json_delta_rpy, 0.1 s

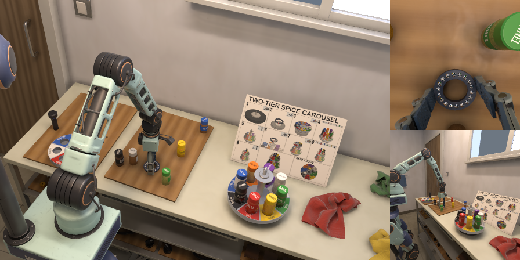R 486 -43 30, 0 0 -100, -96 -29 0, 70. Base. Camera -556 -506 1302, 70 19 -68, 32 -94 6

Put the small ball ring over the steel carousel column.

{"arm": {"grip": 0.44}}
